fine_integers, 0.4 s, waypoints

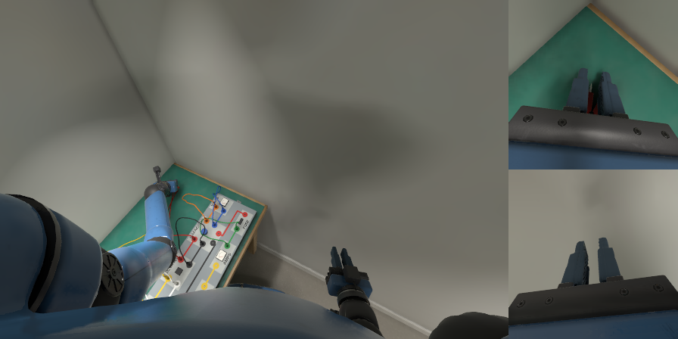R 283 -216 274, 87 0 -49, 0 100 0, 18. L 568 502 33, 66 17 -73, 25 -97 0, 18. Base. Camera 101 11 919, 57 9 -82, 16 -99 0
28330,-21565,27412,-8,20784,-4,1839,56831,50241,3273,-28159,-3590,-11050,1841,0,0,0

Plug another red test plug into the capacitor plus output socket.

28337,-21559,27410,-8,20785,-5,1839,57308,50341,1930,-28168,-3594,-11043,1841,20,-3,0
